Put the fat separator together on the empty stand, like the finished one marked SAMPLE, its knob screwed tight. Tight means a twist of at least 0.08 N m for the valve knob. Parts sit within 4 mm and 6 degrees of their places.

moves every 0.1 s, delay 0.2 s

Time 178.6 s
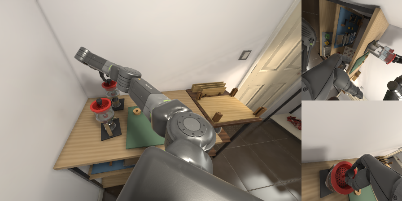C541 R423589415500600501557500582013t520527624i515566626m507545563r490542556l478542551e474554351 L433631251546458578508414450096t515512623i521394624m504394625r487393622l472396602e465624141 E437541

R503498500500463500500t501498500i500502500
R502498499499454500500t500496500i500504500
R501498498499446500500t496494500i500506499m500499505r500499504l500500503e554508520
R500498498500440500500t495495500m500500506l500499504
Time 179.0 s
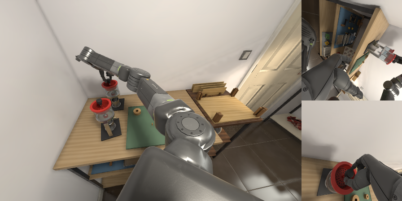C541 R423588415500600501525499597016t522525624i515569626m507544564r490541557l478542551e484557356 L433631251546459578508414450096t515512623i521394624m504394625r487393622l472396602e465624141 E437541

R500499498500438500500t494497500i500502500m500500506r499501505l500499503
R499498499500440501500m499500506r500500505l501498505
R499498500500445501500r500500504l501498503e517496504
R499498500500449501500t499500500m500500503r500499503l501499503
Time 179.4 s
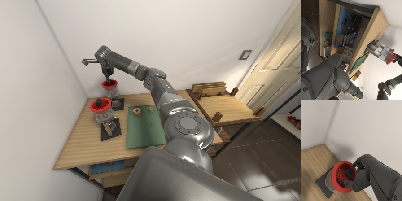C541 R423588415501600500448500586023t517520624i515574625m507543570r490541562l478541555e503559362 L433631251546459578508414450096t515512623i521394624m504394625r487393622l472396602e465624141 E437541

R499498500500451501500m500501502r500500502l500500502
R498499500499452500500
R499499500500464500500
R499499498500481500500
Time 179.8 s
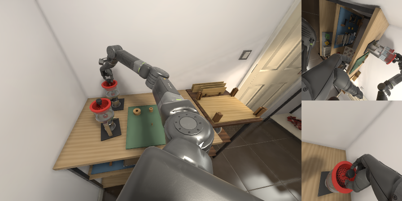C541 R423588415500600501406500533024t516520624i515574626m506543574r490540566l479539559e506559363 L433631251546459578508414450096t515512623i521394624m504394625r487393622l472396602e465624141 E437541

hold
hold
hold
R500498500500501501500t499503500i500495500
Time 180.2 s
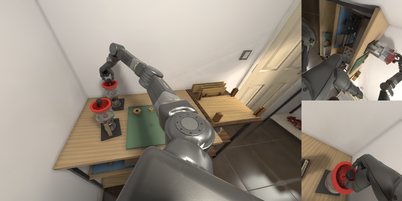C541 R423588415500600500400500509024t516520624i515574626m506544574r490540566l479539559e499557361 L433631251546459578508414450096t515512623i521394624m504394625r487393622l472396602e466624141 E437541

R499498500500502501500t499504500i500494500
Ri500494500
R500499499500502500500t500504501i500494500
Ri500494500
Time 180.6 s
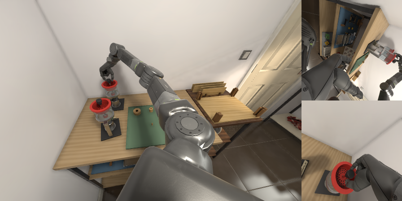C541 R423588415499600500401499511019t515523624i515569626m506544574r490540566l479539559e499557361 L433631251546459578508414450096t515512623i521394624m504394625r487393622l472396602e465624141 E437541

R500500499500503500500t500504500i500493500
R500502499500509500500t501505499i501494499
R500505499500516499500t502516496i503484495m500500498r500500498l500500498
R500507499500521499500t503526491i505475490m500500497r500500497
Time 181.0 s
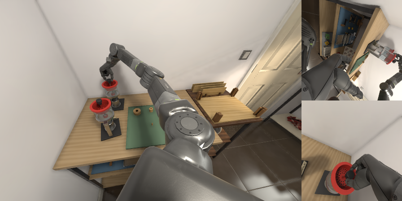C541 R423588415499600500401499513015t515524625i515566626m506544574r490540566l479539559e500557361 L433631251546459578508414450096t515512623i521394624m504394625r487393622l472396602e465624141 E437541

R500508499500524500500t504529489i505473488l501500497
R500508499500533500500m500500497r500500497
R501507500500543499500t505527490m500500497r500500497l501501498
R500507500499550499500t506527491m500500497l501500498e501498500
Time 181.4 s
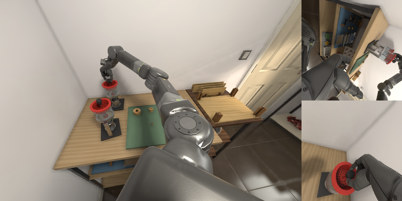C541 R423589415499600500409499542012t513527624i515564625m506544571r490540563l479539557e505560363 L433631251546458578508414450096t515512623i521394624m504394625r487393622l472396602e465624141 E437541

R500507500499552499500m500500497r500500497l500500498
R499507500499552499500
R499507500500553499500m500500497r500500497l500500498
R499507500500554499500
